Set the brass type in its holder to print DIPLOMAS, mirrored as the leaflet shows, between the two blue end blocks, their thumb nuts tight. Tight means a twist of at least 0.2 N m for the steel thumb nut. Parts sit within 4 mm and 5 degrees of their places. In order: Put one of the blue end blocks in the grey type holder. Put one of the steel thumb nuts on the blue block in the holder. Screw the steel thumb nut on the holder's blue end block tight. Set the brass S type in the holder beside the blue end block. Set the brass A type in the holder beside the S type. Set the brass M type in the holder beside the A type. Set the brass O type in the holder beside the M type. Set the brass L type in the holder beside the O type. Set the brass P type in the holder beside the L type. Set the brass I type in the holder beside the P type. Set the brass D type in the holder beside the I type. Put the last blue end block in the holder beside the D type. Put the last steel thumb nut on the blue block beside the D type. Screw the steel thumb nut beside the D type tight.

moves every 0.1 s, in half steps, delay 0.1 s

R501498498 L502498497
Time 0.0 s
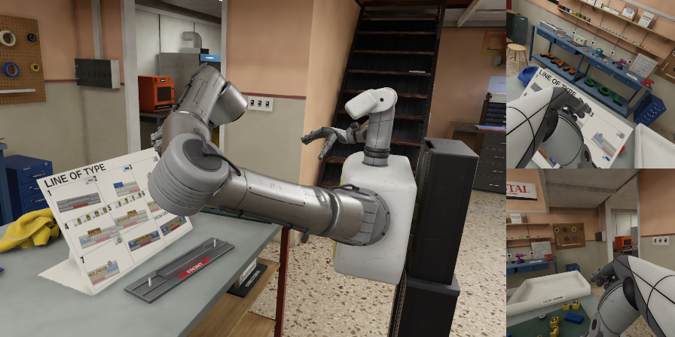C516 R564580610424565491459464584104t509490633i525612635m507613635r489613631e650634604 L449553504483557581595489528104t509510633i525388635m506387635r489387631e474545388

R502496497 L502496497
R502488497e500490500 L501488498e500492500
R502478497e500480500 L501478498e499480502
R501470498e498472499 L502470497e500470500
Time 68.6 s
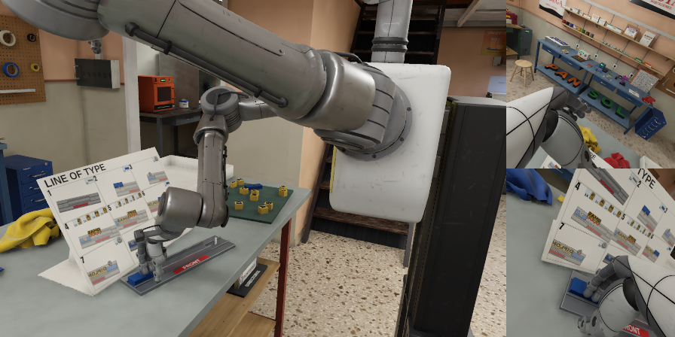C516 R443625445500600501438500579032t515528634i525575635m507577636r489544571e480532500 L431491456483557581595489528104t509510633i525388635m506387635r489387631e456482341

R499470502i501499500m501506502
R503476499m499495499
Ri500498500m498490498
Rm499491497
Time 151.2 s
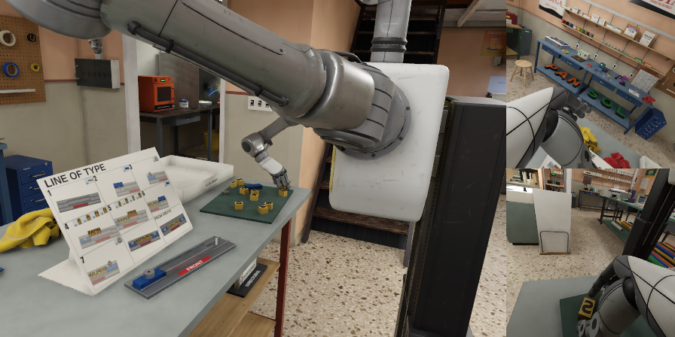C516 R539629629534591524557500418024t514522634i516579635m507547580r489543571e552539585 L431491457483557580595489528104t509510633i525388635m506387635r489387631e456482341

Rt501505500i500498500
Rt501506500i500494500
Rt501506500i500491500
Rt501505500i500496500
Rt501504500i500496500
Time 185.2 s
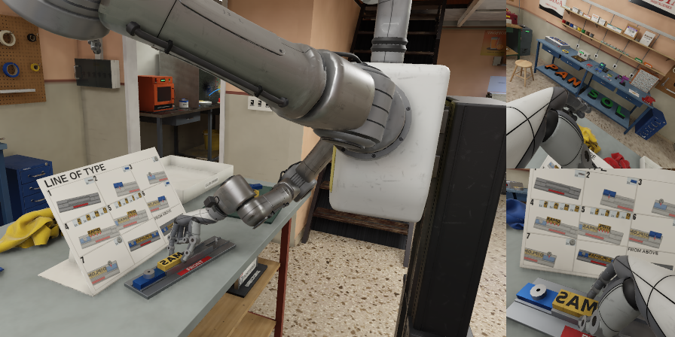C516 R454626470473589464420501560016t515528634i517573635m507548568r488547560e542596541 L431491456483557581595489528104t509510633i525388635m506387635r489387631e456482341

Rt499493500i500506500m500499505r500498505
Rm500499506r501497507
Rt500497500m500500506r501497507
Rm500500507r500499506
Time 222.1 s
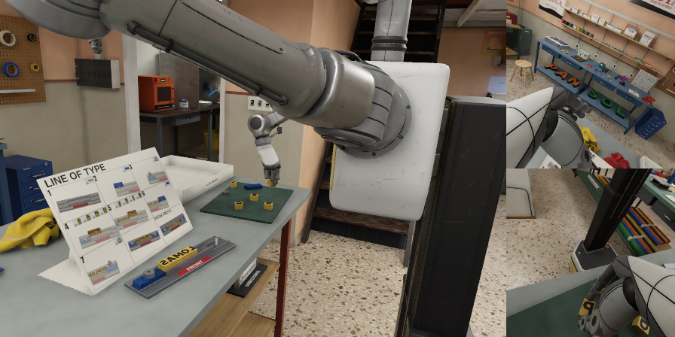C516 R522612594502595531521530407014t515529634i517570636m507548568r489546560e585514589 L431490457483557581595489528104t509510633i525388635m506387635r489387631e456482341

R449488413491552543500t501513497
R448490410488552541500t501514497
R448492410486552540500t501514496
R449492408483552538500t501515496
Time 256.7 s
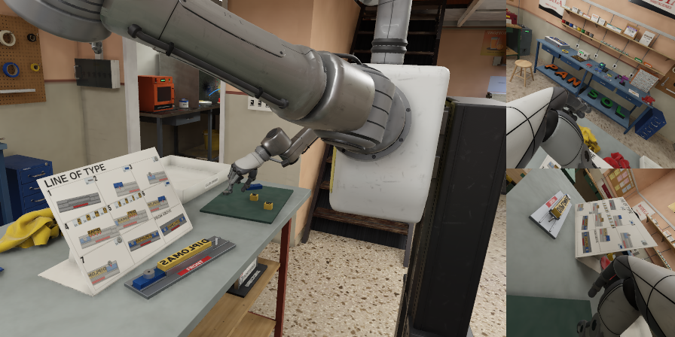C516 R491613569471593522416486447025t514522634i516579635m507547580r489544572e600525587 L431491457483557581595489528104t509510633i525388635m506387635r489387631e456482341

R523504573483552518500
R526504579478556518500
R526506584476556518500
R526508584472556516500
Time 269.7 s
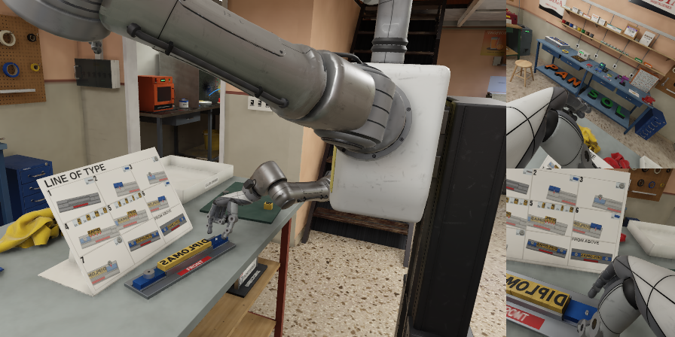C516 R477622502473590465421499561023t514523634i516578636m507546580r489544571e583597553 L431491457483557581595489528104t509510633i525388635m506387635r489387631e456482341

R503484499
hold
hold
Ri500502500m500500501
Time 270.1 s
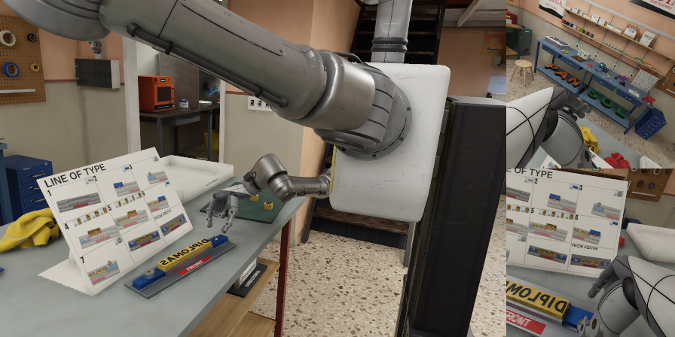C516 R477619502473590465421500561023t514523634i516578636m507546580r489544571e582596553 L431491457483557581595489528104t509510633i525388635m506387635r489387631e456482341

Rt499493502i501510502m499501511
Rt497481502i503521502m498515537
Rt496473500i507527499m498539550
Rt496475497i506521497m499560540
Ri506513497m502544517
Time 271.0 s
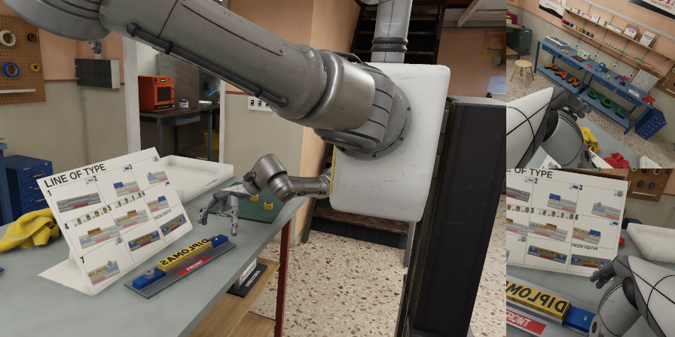C516 R477619502473590465421500561104t509490633i525612635m507611635r489544571e582596553 L431491457483557581595489528104t509510633i525388635m506387635r489387631e456482341

R502498501502500501500t500501501i500499501
R501496510508498502500t501507501i500493501m500496500
R503494523514494504500t502510501i500489501m500493500
R504490541525486509500t502510501i500488500m500490500
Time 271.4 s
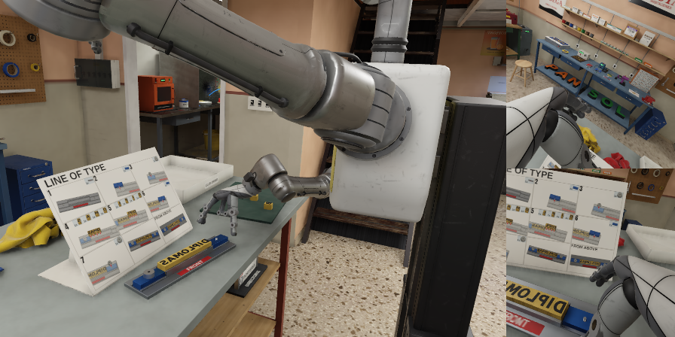C516 R477619503472591468420496560099t509493634i525607636m507610636r489544571e582595555 L431491457483557581595489528104t509510633i525388635m506387635r489387631e456482341

R504486562534480513500t501506500i500490499m500490499
R505486584546474513500i500491500m500489500e527432566
R505484600551468511500t500502498i500491500m500489500e531412575
R505486611553464508500t501506499i500490500m500489500e534396577
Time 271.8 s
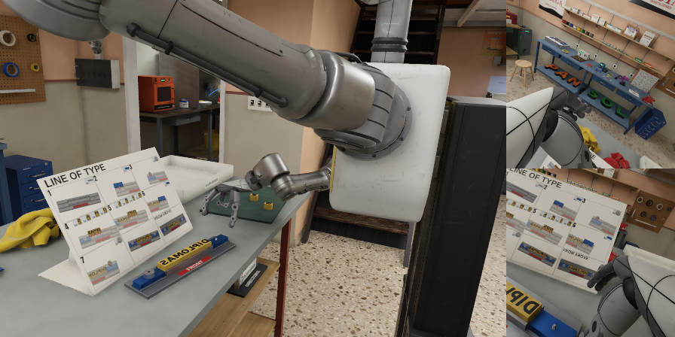C516 R477616519468594490413475542077t511502634i525593635m507597635r489544571e588581568 L431490457483557581595489528104t509510633i525388635m506387635r489387631e456482341

R506488619549462503500t501509500i500489500m500489500e534386573
R505490623545458498500t502510500i500489500m500489500e528376567
R503494627541456493500t502510500i500495500m500490500e517372558
R502496628536456486500t502511500i500496500m500495500
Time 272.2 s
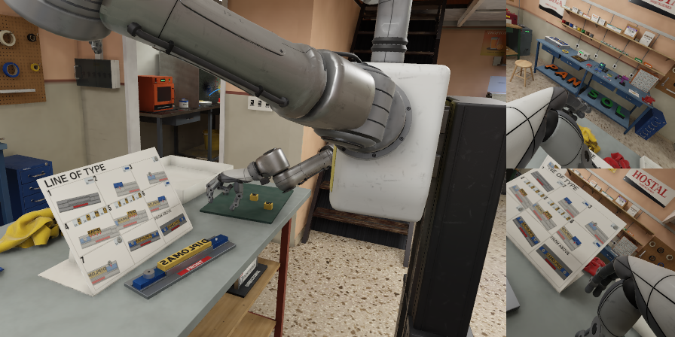C516 R477614545466593514406465504053t512512634i525580635m507583635r489544571e594556582 L431491457483557581595489528104t509510633i525388635m506387635r489387631e456482341

R502500628527456481500t501506501i500499500m500499500
R501500618518458480500t500507500i500494499m500496499r500500499
R501500607510462478500t500499500i500499500m500498500r500500501
R502500593505468480500t500502500i500501500m500499500
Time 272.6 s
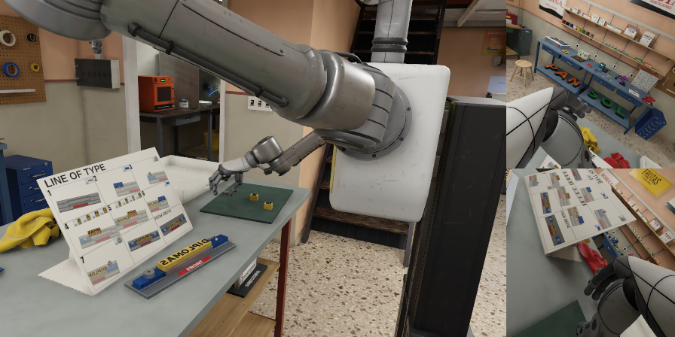C516 R477615572472594521407480468039t514521634i525575635m507577635r489544571e589532588 L431491457483557580595489528104t509510633i525388635m506387635r489387631e456482341

R501500579501474482500t500506499i500499500m500498500r500500501
R501502567497476485500t501517497i500493499m500493498r500500497
R501500563497478485500t500501500i500501500m500501500r500500499e418434502
R503504566496478484500e420460498
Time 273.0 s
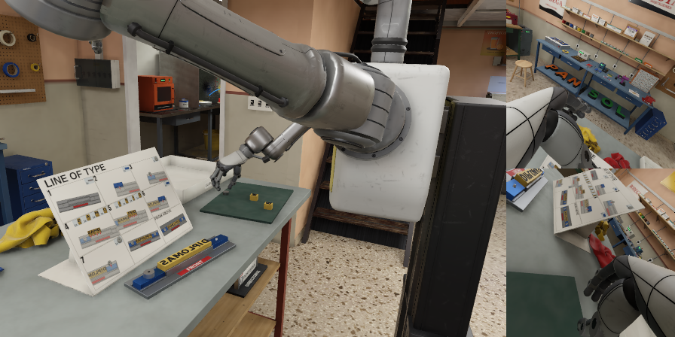C516 R477616588480596517414491450025t515531633i525572635m507573634r489544570e575516590 L431491457483557580595489528104t509510633i525388635m506387635r489387631e456482341

R503512580491472479500e402490494
R502518593487464474500r500500501e384522489
R499518590485466473500
R498520572485472478500
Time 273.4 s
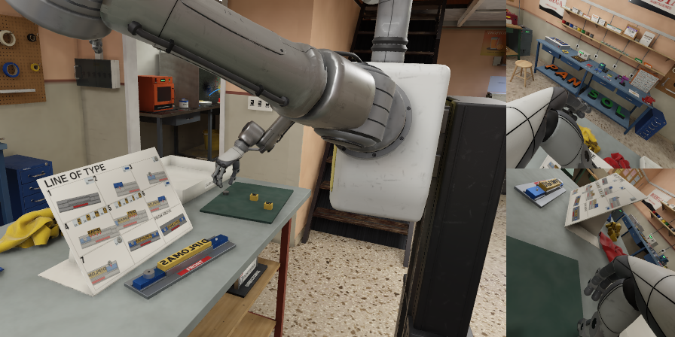C516 R478619606491599507427498432037t514524634i525577635m507578635r489543571e555518588 L431490457483557580595489528104t509510633i525388635m506387635r489387631e456482341

R499520541490482485500
R501516514496492491500e462570483
R504510500e483544493
Re490520494
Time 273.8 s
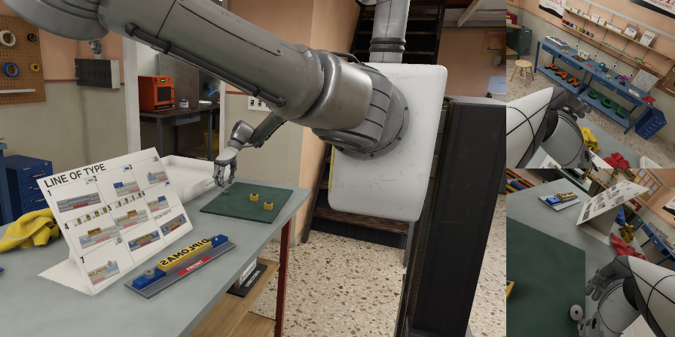C516 R477622615500600500435500424038t514524634i525577635m507578635r489543571e546531584 L431491457483557580595489528104t509510633i525388635m506387635r489387631e456482341

R503502495500500500500
hold
hold
hold
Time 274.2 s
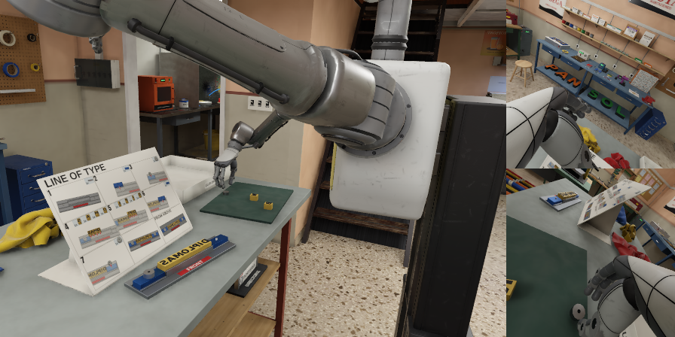C516 R477623615500600500435500424038t514524634i525577635m507578635r489543571e545532584 L431491457483557580595489528104t509510633i525388635m506387635r489387631e456481341

hold
R503494495
hold
R501494494
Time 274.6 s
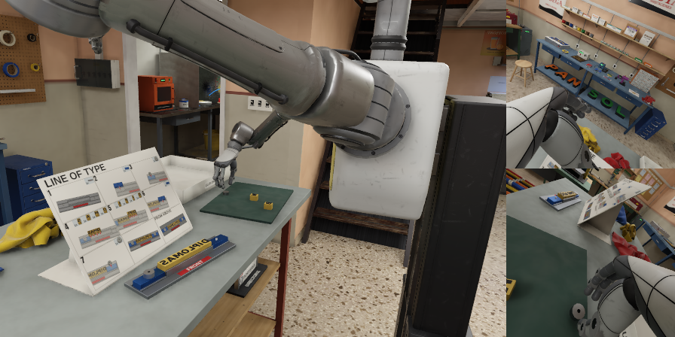C516 R477623614500600500435500424038t514524634i525577635m507578635r489543571e546531584 L431490457483557581595489528104t509510633i525388635m506387635r489387631e456481341

hold
hold
hold
R504502498
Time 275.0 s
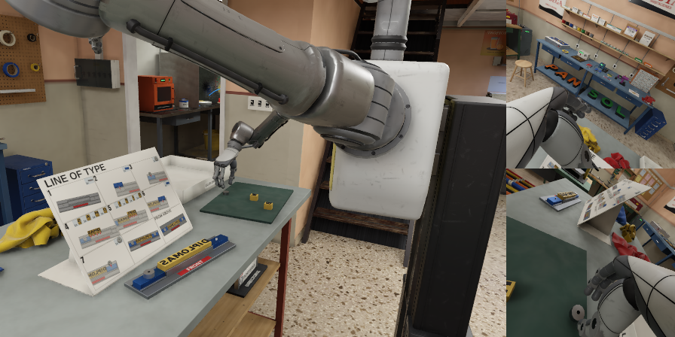C516 R477623614500600500435500424038t514524634i525577635m507578635r489543571e546531584 L431491457483557580595489528104t509510633i525388635m506387635r489387631e456481341

R504506498
R502514497
R502520497
R503524495
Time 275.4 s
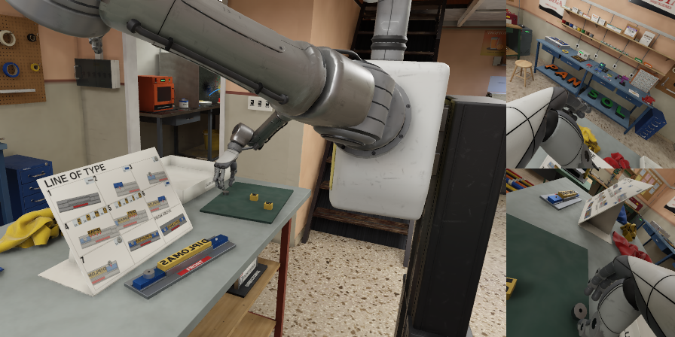C516 R477626614500600500435500424038t514524634i525577635m507578635r489543571e545534583 L431490457483557580595489528104t509510633i525388635m506387635r489387631e456481341

R503524495
R502518497
R502512497
R502504497
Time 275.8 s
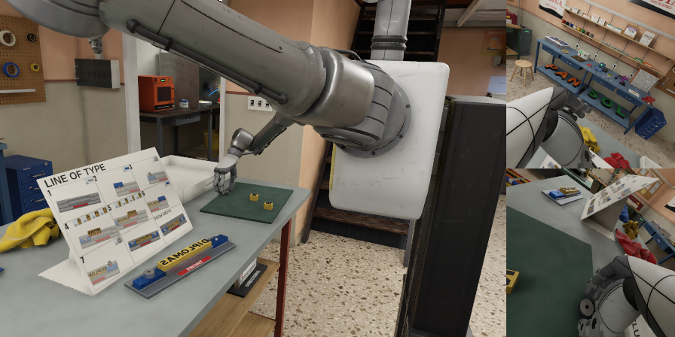C516 R477631614500600500435500424038t514524634i525577635m507578635r489543571e544539582 L431491457483557580595489528104t509510633i525388635m506387635r489387631e456481341

hold
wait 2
Rt501503500i500497500m500497500
Rt501507500i500494500m500494500
Rt502510500i500491500m500491500
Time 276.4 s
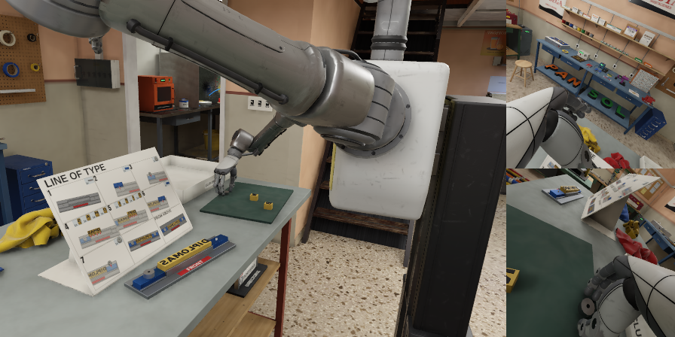C516 R477631614500600500435500424035t514525634i525576635m507576635r489543571e544539582 L431490457483557580595489528104t509510633i525388635m506387635r489387631e456481341

Rt500504500i500499500m500499500
Rt501514496i499494498m499494497r500500498
Rt500498500i500498500m500498500r499500500
Rt500504499i500497500m500497500
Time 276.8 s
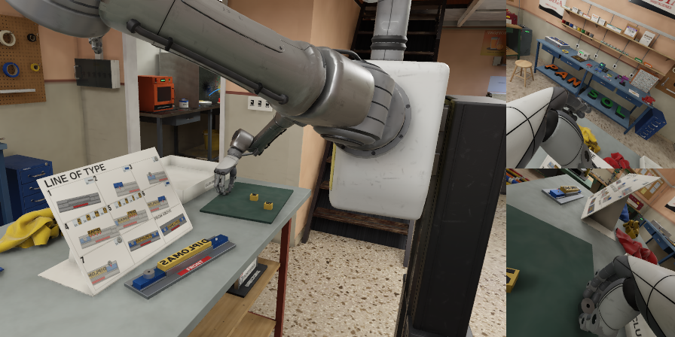C516 R477631614500600500435500424020t516534633i525570635m506571634r489544570e544539582 L431491457483557580595489528104t509510633i525388635m506387635r489387631e456481341

Rt501517495i499491498m500492498r500500498
Rt503531488i498487495m499487494r501500497
Rt503530488i498486495m499486494r501500497
R502492497t503528489i498485495m500485494r500500497
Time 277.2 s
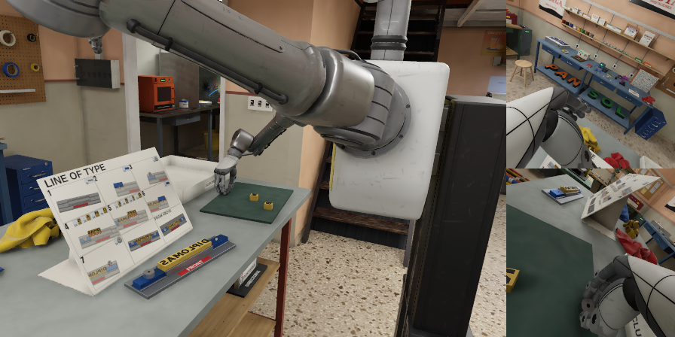C516 R477631614500600500435500424017t516536633i525569635m506569635r489544568e544539582 L431491457483557580595489528104t509510633i525388635m506387635r489387631e456481341

R502484497t502526489m500486494r500500497
R501468494t502525491i498486496m500487495r500500497
R501452491502498501500t502523491i498488496m499488495r500501497
R502444480502492504500t501521493i498489497m500489496r500501497
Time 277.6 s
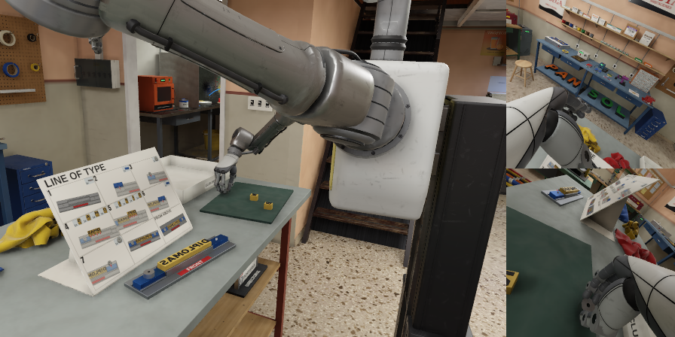C516 R477627614500600500435500424017t516535633i526568635m506569635r489544565e546533584 L431491457483557580595489528104t509510633i525388635m506387635r489387631e456481341

R505444464506482510500t501518494i498490497m500490496r500501497
R504452440510472515500t501517494i499491497m500491496
R504464417517460519500t500516495i499492497m500492497r500501498
R503474398520452521500t500515495
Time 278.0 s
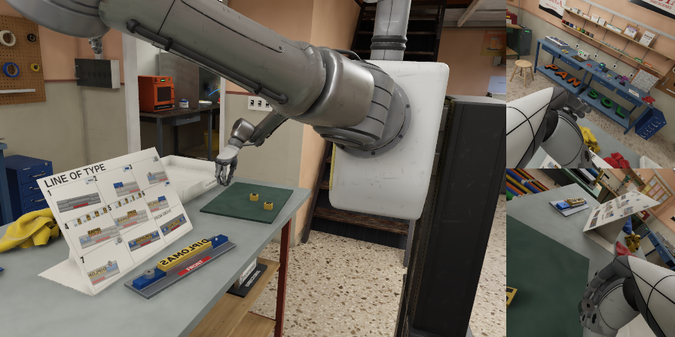C516 R478617606492599506447501415018t516535633i526568635m506569635r489545561e555518588 L431490457483557581595489528104t509510633i525388635m506387635r489387631e456481341

R502480388522446517500t500515495i498492498r500502499e520452502
R502484384523444513500t501517495e499458497
R502488381523442508500t501518494i498491497m500491496
R501490378523442504500t501518494
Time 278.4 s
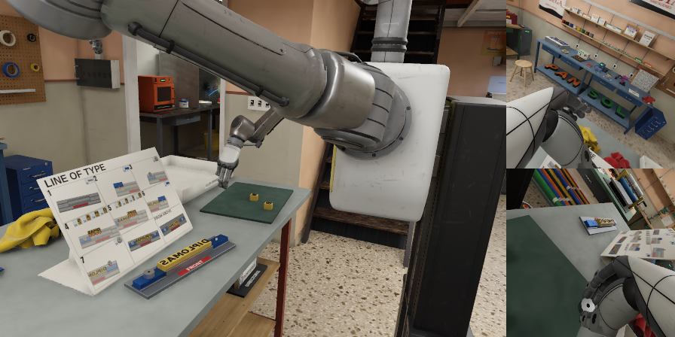C516 R478613583475595517482513402018t516535633i526569635m507569635r489547560e558508588 L431491457483557580595489528104t509510633i525388635m506387635r489387631e456482341

R501492378522442499500t501517494i499491497
R500494375520440493500t501517495
R498496374519440488500t501518494e410476471
R497498376517442482500t501518494e391488461
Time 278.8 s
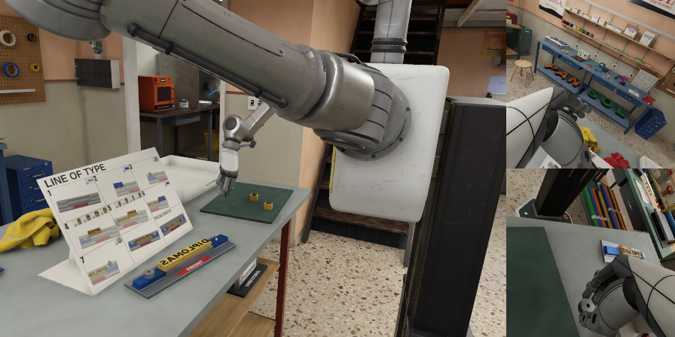C516 R477612558467592520524529407018t516534634i526568635m507569635r489547560e545501584 L431490457483557580595489528104t509510633i525388635m506387635r489387631e456482341

R496502378513442477500t501518494e386500453
R497504381509442475500t501518494e382510444
R496506382506444473500t501518494e379518433
R496508387501444470500t501518494
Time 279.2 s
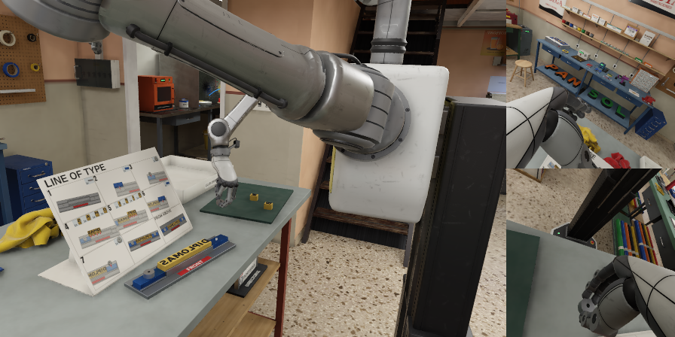C516 R477613533473595516564530429018t516535634i526568635m507569635r489547560e522501572 L431491457483557580595489528104t509510633i525388635m506387635r489387631e456482341

R496510391497444468500t501518494m499491497
R496514399493448468500t501518494
R495520409491454472500t501518495
R497526429490464478500t501517494
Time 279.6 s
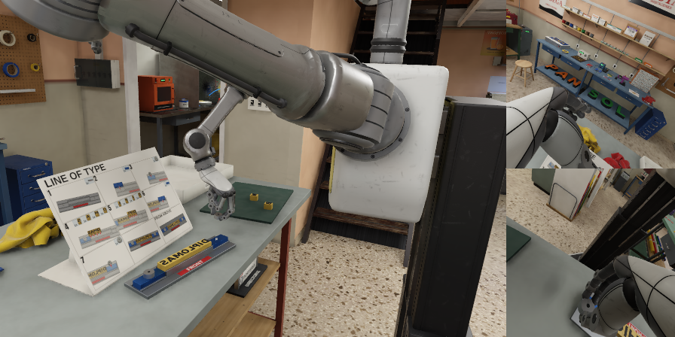C516 R477616511491599506591511459018t516535634i526568635m506569635r489547560e502510556 L431491457483557581595489528104t509510633i525388635m506387635r489387631e456482341

R501530450493474484500t501517495
R502528473495486493500t501516495m500492497
R502522489t500516495i498492498
R503514499t500515495m500493497
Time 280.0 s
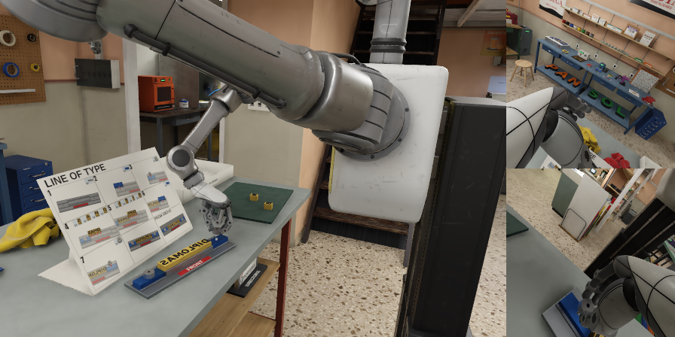C516 R476622501500600500597500474017t516535634i526568635m506568635r489547560e496518549 L431491456483557581595489528104t509510633i525388635m506387635r489387631e456482341

R503506502500500500500t500515495
Rt500514495
Rt500514495
Rt500514496i498492498
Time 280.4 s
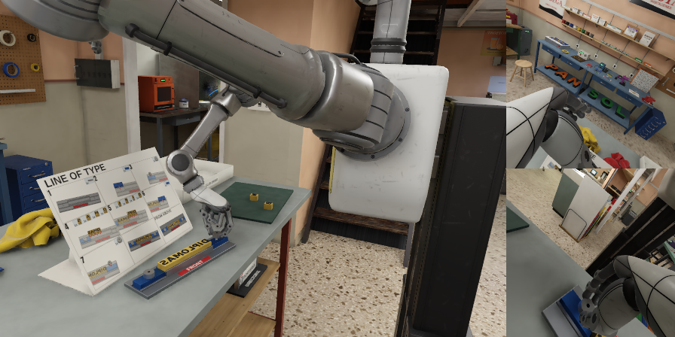C516 R476624501500600500597500474018t516534633i526568635m506569635r489547560e496518548 L431491457483557581595489528104t509510633i525388635m506387635r489387631e456482341

Rt500516495
Rt500517495i498491497m500492497
R502500504t500517495
Rt500516495i499492497
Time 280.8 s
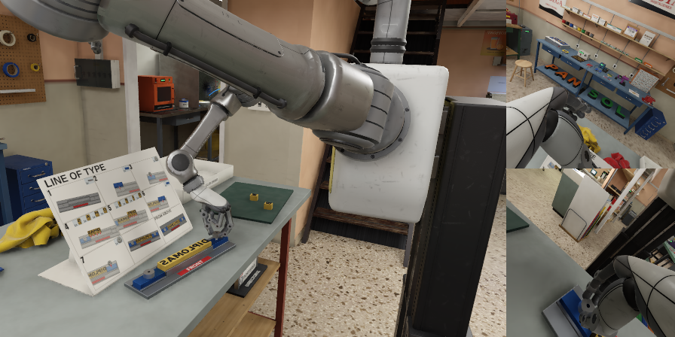C516 R476624501500600500597500474018t516534634i525568635m506568635r489547560e496519549 L431491457483557581595489528104t509510633i525388635m506387635r489387631e456482341

Rt500516495m500493497
Rt500516495
Rt500517495
Rt500518494i498491497m500492497
R502500501t500517494
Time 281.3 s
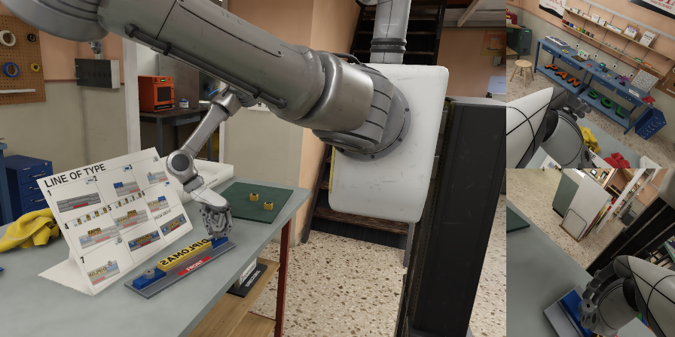C516 R476624501500600500597500474018t516535634i525568635m506568635r489547560e496519549 L431491457483557581595489528104t509510633i525388635m506387635r489387631e456482341

R502502501t500517494
R502504501t500517494
R503506499t500518494
R503506499t500518494
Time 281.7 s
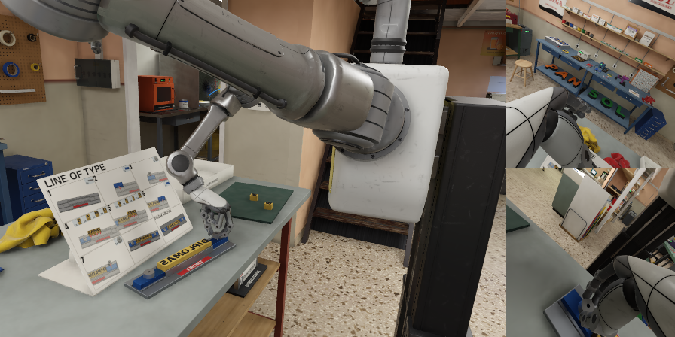C516 R476625501500600500597500474018t516535634i525569635m506568635r489547560e496520548 L431491457483557581595489528104t509510633i525388635m506387635r489387631e456482341

R502506501t500518494
Rt500518494
Rt500518494
Rt499518494
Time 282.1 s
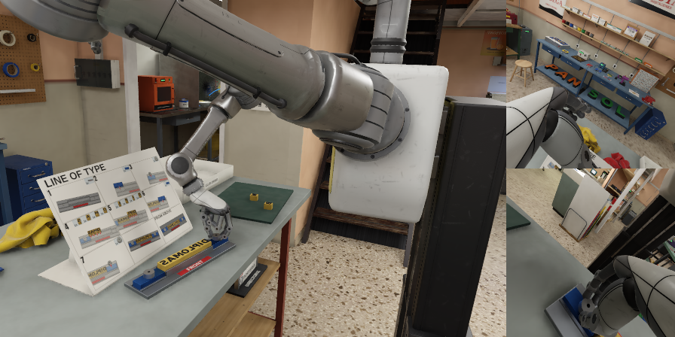C516 R476626501500600500597500474018t516534634i525568635m506568635r489547560e496520548 L431491457483557581595489528104t509510633i525388635m506387635r489387631e456482341

Rt499518494
Rt499517495
R504498500500514500500t499514495i499493498m501493497
R503498502500538500500t498513496m501494498
R503500502499566502500t498512496i499494498m500495498
R503500502499590502500t498512497i499495499e555508564
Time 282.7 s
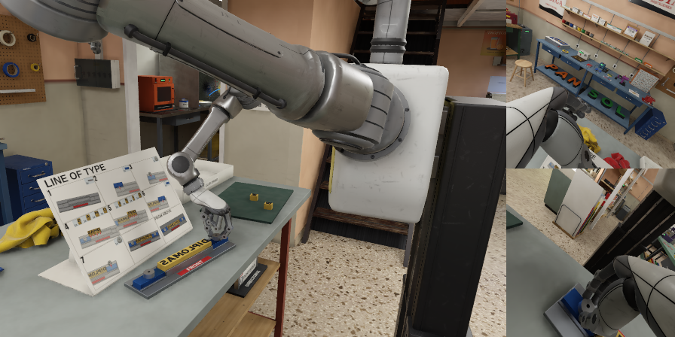C516 R476626501501600500590500457018t516534634i525568635m507569635r489547560e500521554 L431491456483557581595489528104t509510633i525388635m506387635r489387631e456482341

R503498502499604502500t498512497m500495498
R503498502500610500500t498512497
R503500502499610502500t498511497
R506500501499610502500t498510497m500496499
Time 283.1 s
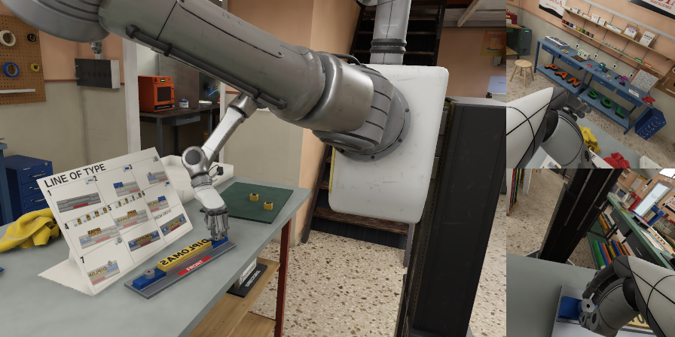C516 R476626502501600501537501407019t516534634i525569635m507569635r489547560e514521568 L431490457483557581595489528104t509510633i525388635m506387635r489387631e456482341

R506498501499610502500t498509498i499496499
R504500500499610502500t498509498
R504500500498610503500t498508498
R504498498498610503500t498507498m500497499
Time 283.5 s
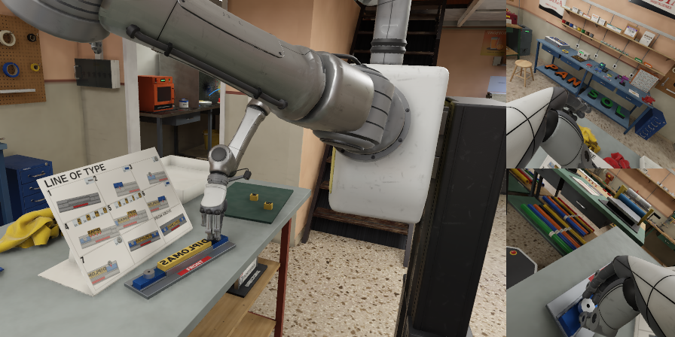C516 R477626502501600501460501408019t516534634i525569635m507569635r489547560e524516575 L431490457483557581595489528104t509510633i525388635m506387635r489387631e456482341

R502498497499610502500t498506498i499497499e491496495
R502498497499610502500t497506498e500538500
R505500499502610501500t498508498i500499500m500499500e501570498
R505500499503608499500t498509497i500498499m500499499
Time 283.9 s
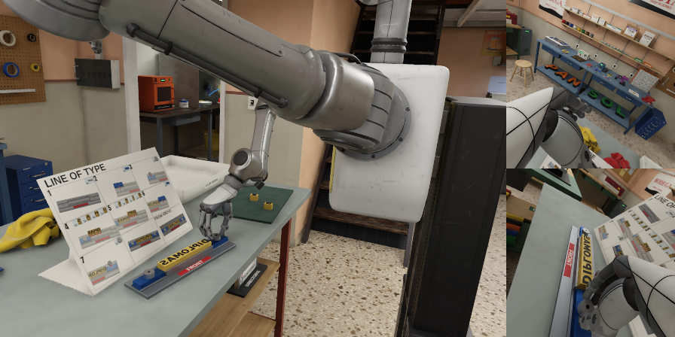C516 R477626501501600499406500465020t516532634i525568635m507568635r489547560e524521575 L431491457483557581595489528104t509510633i525388635m506387635r489387631e456482341

R504500498503608499500t498511497i499496499m500497499e463576467
R504500498503608502500t498509498e451576453
R502500497504610500500t498512496i499494498m500494498e445576443
R502500497504610500500t498513496i499493498
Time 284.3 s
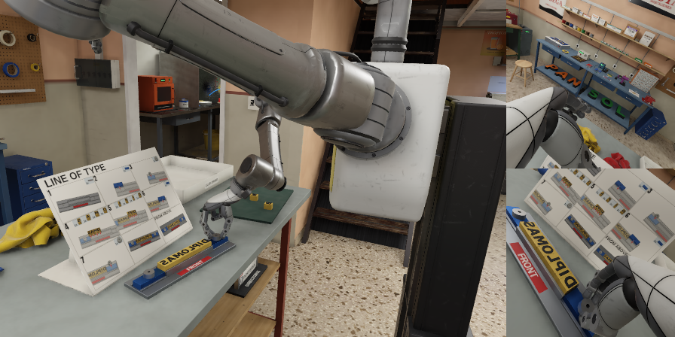C516 R477626501500600498409501541019t516534634i525569635m507569635r489547560e516537567 L431491457483557581595489528104t509510633i525388635m506387635r489387631e456482341

R502500497504594500500t498512496e460564445
R504500498504570500500t498513497i499494499e466536455
R504498498503542499500t498513497
R503498499503518499500t498512496e487504486
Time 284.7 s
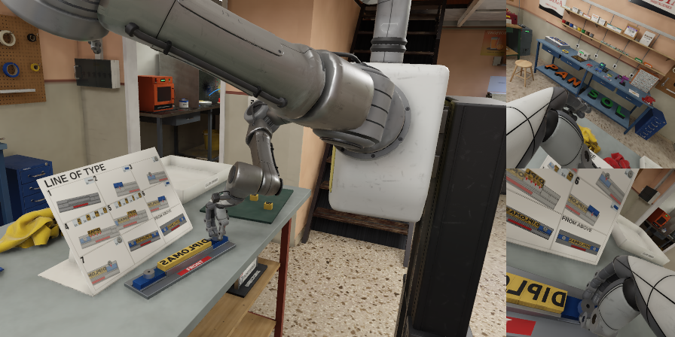C516 R477626501500600500449500586019t516534634i526569635m507568635r489547560e510546559 L431491457483557581595489528104t509510633i525388635m506387635r489387631e456482341

R503500499t498510497i499494498m500495498
Rt498507498i499495499m500496499
Rt498506498i499496499m500497499
Rt499503499i499498499m500499499
Rt500501500i500499500m500500499
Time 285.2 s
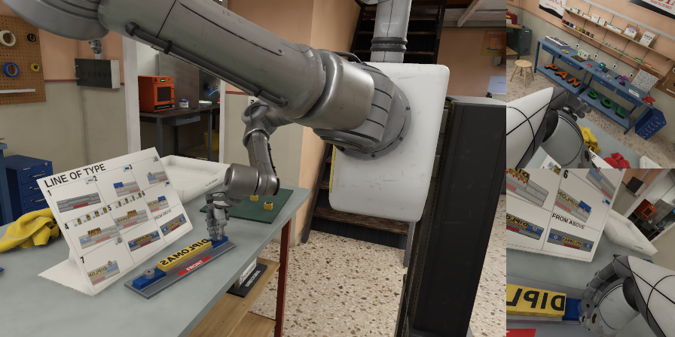C516 R477626501500600501452500588022t516533634i526570636m507570635r489547560e509546558 L431491457483557581595489528104t509510633i525388635m506387635r489387631e456482341

Rt500499500i500501500m500501500
hold
Rt500499500i500501500m500501500
Rt500498500i500502500m500502500
Rt500497500i500503500m500503500
hold
Rt500498500m500501500r500499503
Rt500498500r500499505
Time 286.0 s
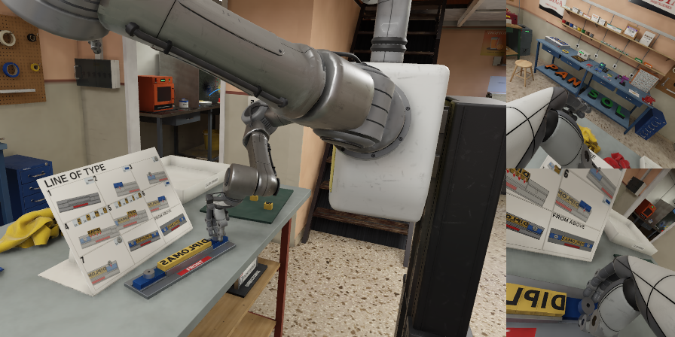C516 R477626501500600500452500588028t515529634i526574636m507574635r489547561e509546558 L431491457483557581595489528104t509510633i525388635m506387635r489387631e456482341

R502498501500484500500r500499506
R502498501500462500500r500499506
R501498503499434502500r500499505e516454532
R502498501497410501500r500498504
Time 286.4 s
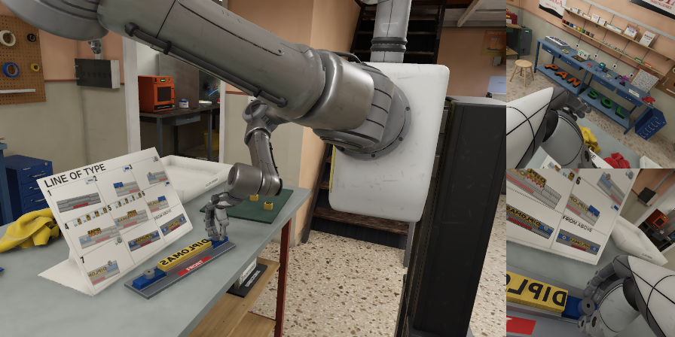C516 R477626501500600501431500573029t515528634i526574636m507574635r489545569e511541561 L431491457483557581595489528104t509510633i525388635m506387635r489387631e456482341

R503496502498396499500e539426552
R503496502498392499500
R503496502497390501500r500500501
R503498502497390501500e565448551
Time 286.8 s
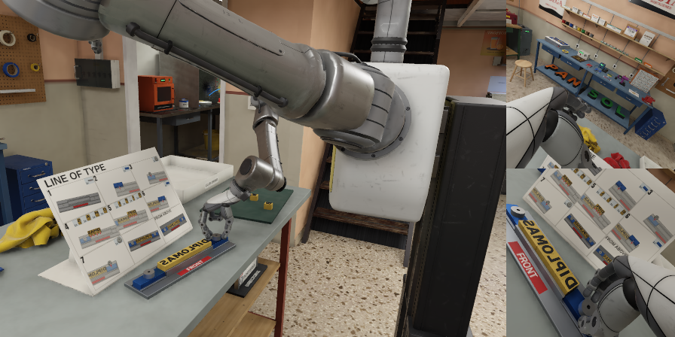C516 R477626501500600501400500504029t515528634i526574636m507574635r489543571e520527572 L431491457483557581595489528104t509510633i525388635m506387635r489387631e456482341

R502498504497390501500
R502498504497390498500
R501496503497390498500
R500496500497392498500
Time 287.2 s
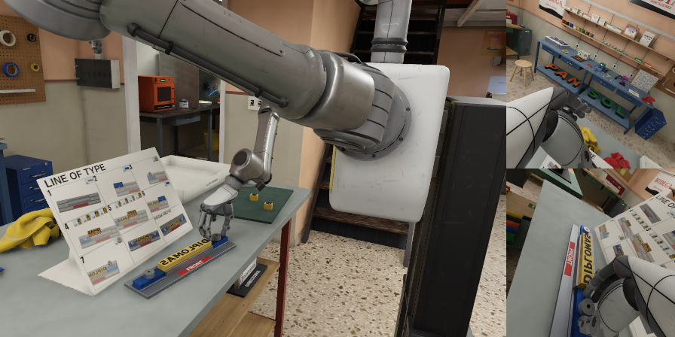C516 R477626501500600501427501431029t515528634i526574636m507574635r489544572e526518576 L431490457483557581595489528104t509510633i525388635m506387635r489387631e456482341

R500498500497392498500
R500498500498392499500e459506474
R500498500499390497500
R500498500499390497500
